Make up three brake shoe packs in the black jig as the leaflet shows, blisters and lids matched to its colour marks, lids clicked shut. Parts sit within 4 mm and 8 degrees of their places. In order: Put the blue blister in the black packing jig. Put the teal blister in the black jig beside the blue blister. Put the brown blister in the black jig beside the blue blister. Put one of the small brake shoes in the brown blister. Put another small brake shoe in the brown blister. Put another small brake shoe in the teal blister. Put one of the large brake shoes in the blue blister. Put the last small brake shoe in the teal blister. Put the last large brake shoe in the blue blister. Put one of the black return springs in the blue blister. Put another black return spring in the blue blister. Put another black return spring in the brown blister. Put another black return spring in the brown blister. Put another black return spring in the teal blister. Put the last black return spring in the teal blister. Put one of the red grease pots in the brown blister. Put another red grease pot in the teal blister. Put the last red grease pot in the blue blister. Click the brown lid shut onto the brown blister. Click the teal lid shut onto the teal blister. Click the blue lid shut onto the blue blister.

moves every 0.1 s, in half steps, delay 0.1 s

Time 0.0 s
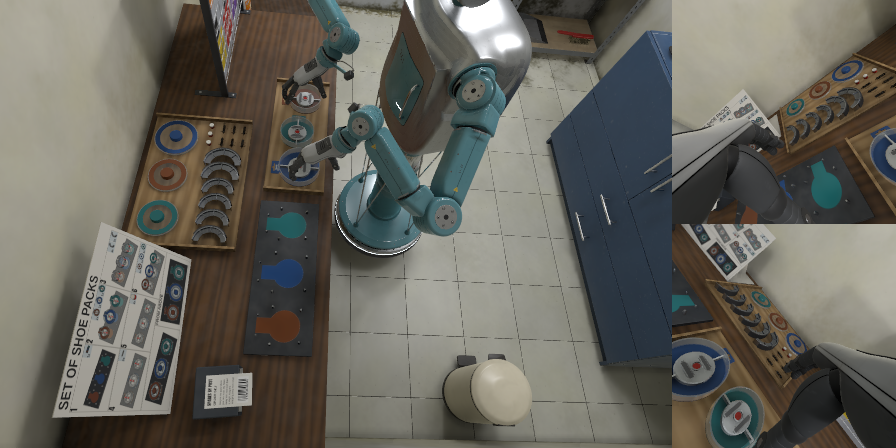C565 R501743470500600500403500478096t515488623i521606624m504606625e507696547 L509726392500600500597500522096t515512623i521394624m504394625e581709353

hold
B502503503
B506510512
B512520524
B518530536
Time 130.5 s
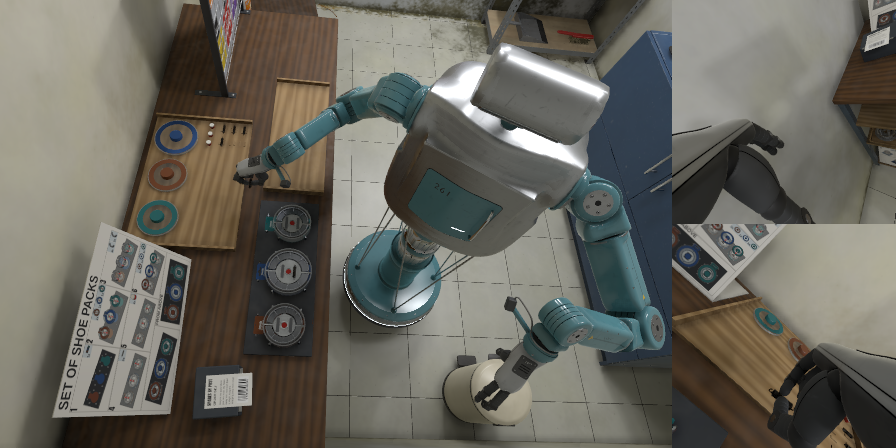C565 R461772404491600500400491504000t518536606i519555608m507545563e538738458 L607726264500600500553500585096t515512623i521394624m504394625e687709288

R547504382500500497500e475536417
R547506382e482536410
R548510383e488532405
R548512383499500496500
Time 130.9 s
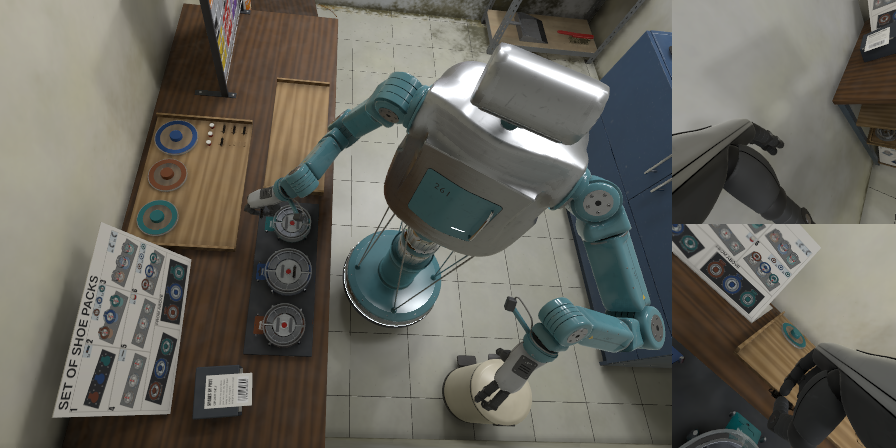C565 R472773378492600500400492504000t518536606i519555608m507545563e533746440 L607726264500600500553500585096t515512623i521394624m504394625e687709288

R546512384
R546514387
R542514395499498498500
R532512421
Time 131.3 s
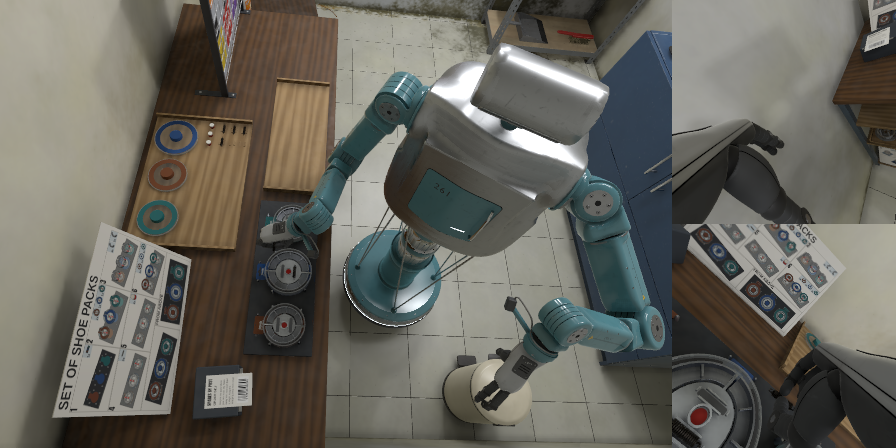C565 R483776351494600500400494504000t518536606i519555608m507545563e535752414 L607726264500600500553500585096t515512623i521394624m504394625e687709288

R519508449
R509504475
hold
hold
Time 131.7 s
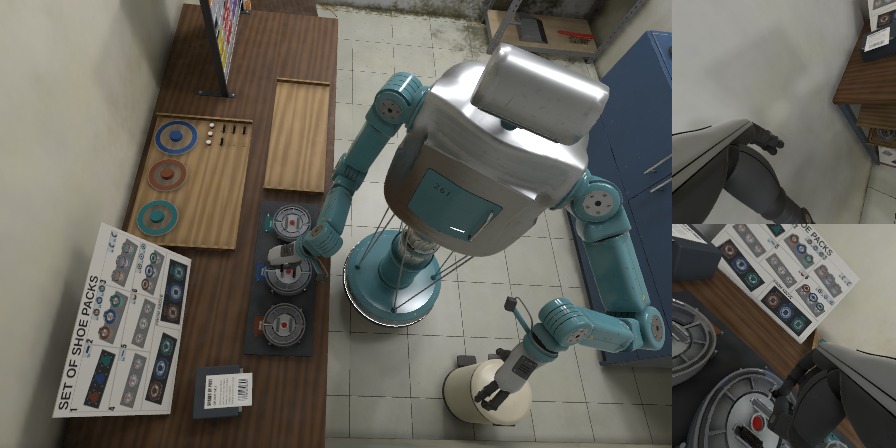C565 R487778341495600500400495503000t518536606i519555608m507545563e536752408 L607726264500600500553500585096t515512623i521394624m504394625e687709288

hold
hold
hold
R500500503
hold
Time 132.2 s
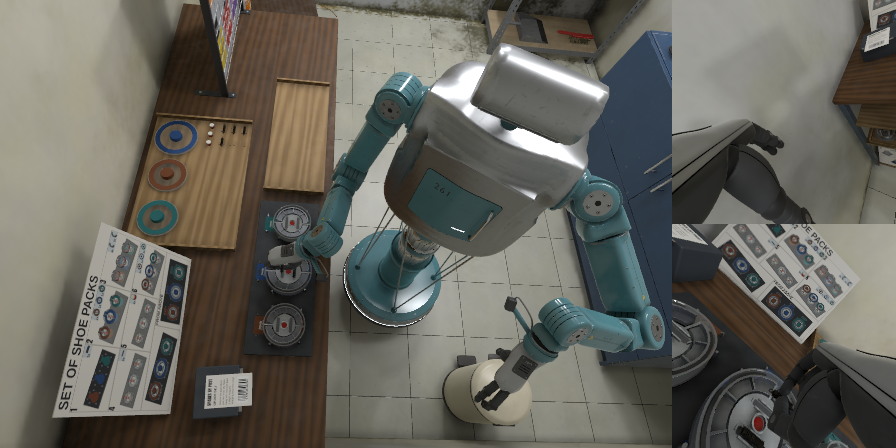C565 R487778341495600500400495503000t518536606i519555608m507545563e536752408 L607726264500600500553500585096t515512623i521394624m504394625e687709288

hold
hold
R500514500
R500526500
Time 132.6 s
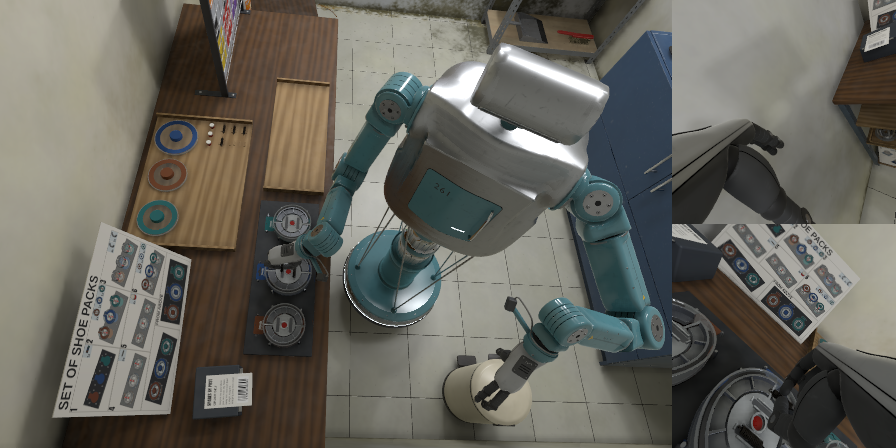C565 R487779341495600500400495503000t518536606i519555608m507545563e536752408 L607726264500600500553500585096t515512623i521394624m504394625e687709288

R501530502
R501528502500502500500e499500506
R500526500
R498520501
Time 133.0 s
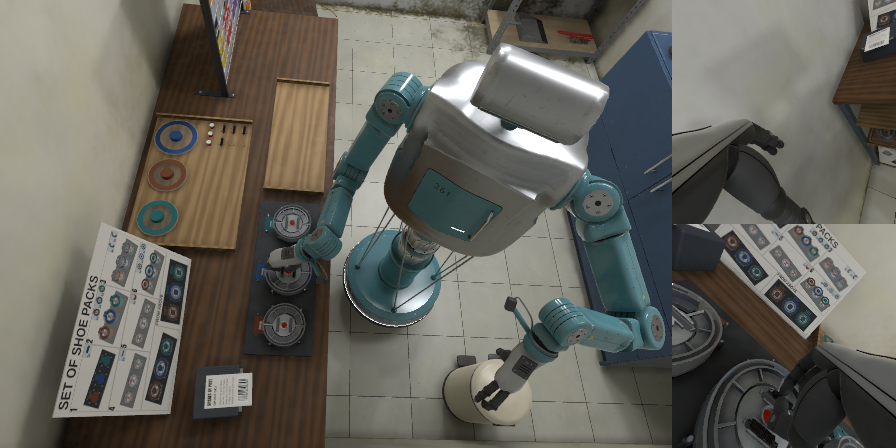C565 R487784342495600500400495504000t518536606i519555608m507545563e537752409 L607726264500600500553500585096t515512623i521394624m504394625e687709288

R500510500
hold
hold
R500500500
Rt500504497i500496498
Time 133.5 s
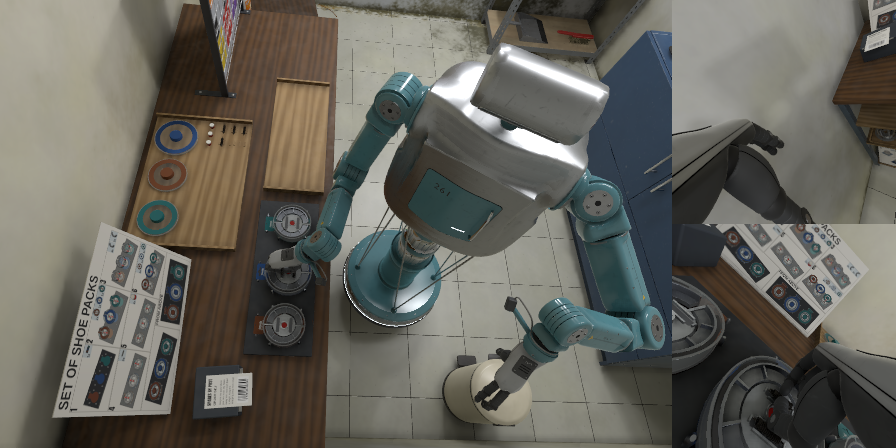C565 R487786342495600500400495504000t518536606i519555608m507545563e537752410 L607726264500600500553500585096t515512623i521394624m504394625e687709288

Rt500501499i500499499
Rt500499500i500501500
Ri500502500
Rt500497501i500503500
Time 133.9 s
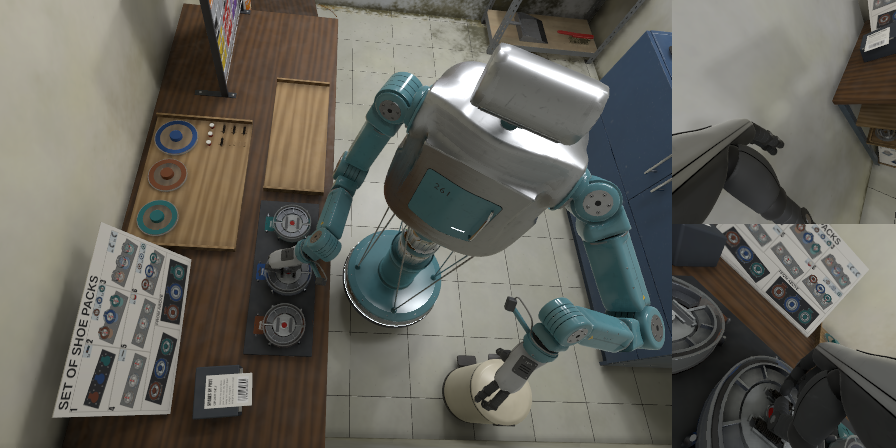C565 R487786342495600500400495504000t517535606i519555608m507545563e537752410 L607726264500600500553500585096t515512623i521394624m504394625e687709288

Rt500497500i499505500m500499504
Rt500498500m500499506
Rm500500506
R500498500m500500505
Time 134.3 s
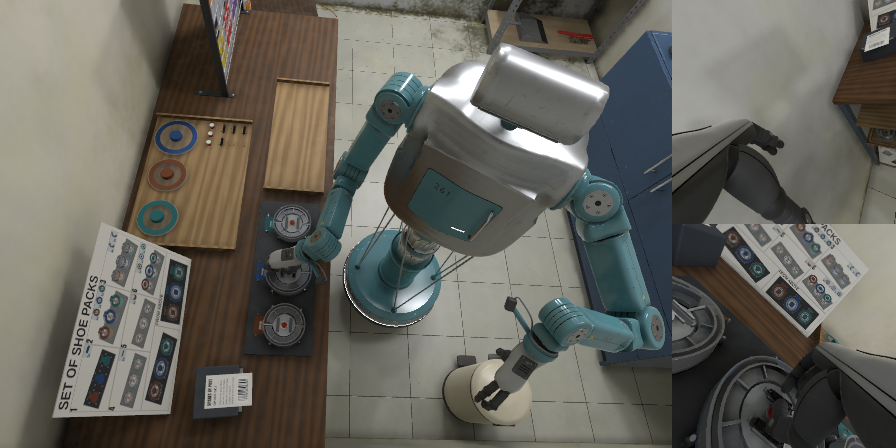C565 R487786342495600500400495504004t517533606i518561608m507544568e537752410 L607726264500600500553500585096t515512623i521394624m504394625e687709288

R500484500m500500502
R497466505i500501500m500500502
R485454532m500500502
R472450561
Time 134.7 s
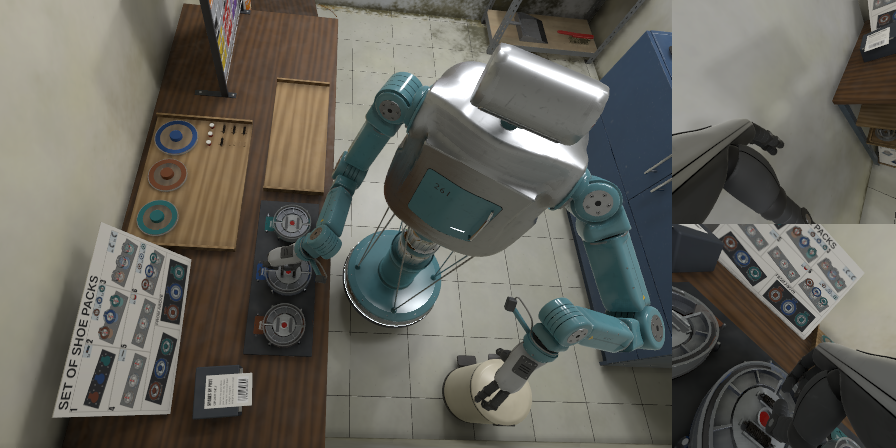C565 R486780344495600500400495504005t517533606i518562608m507544571e535752411 L607726264500600500553500585096t515512623i521394624m504394625e687709288

R460464588501498502500m500500502
R451480603m500500502
R447488611e486480598
R447490611500500503500e489474598
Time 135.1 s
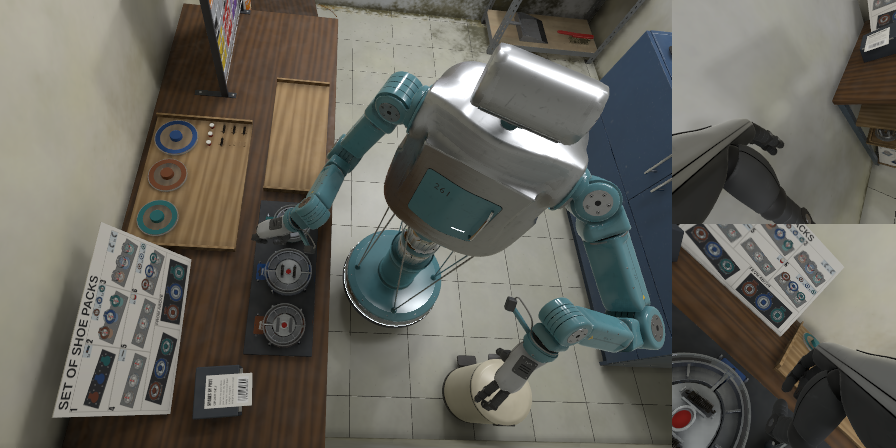C565 R477774362494600500400494503005t517533606i518562608m507544573e533750423 L607726264500600500553500585096t515512623i521394624m504394625e687709288

R447492611
R449494609501498502500
R449494609
R447496611501500502500
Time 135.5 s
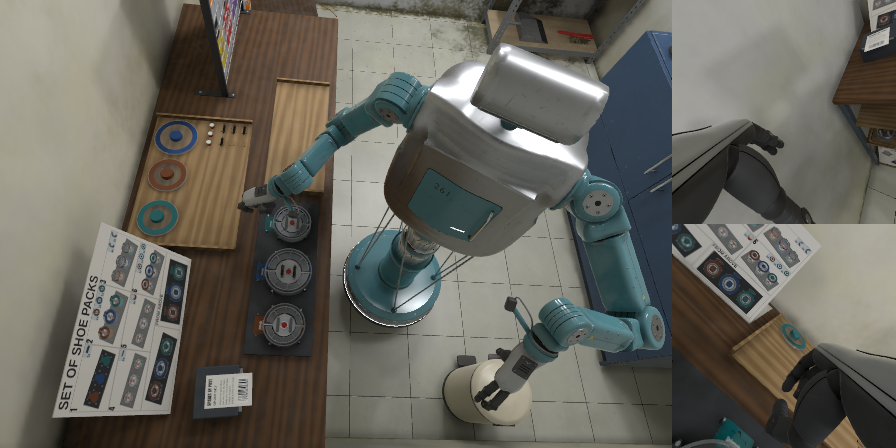C565 R464773389493600500400493502005t517533606i518562608m507544574e532742448 L607726264500600500553500585096t515512623i521394624m504394625e687709288

R447500611500500503500
R447502611e515460564
R447502611
R447506611502498503500
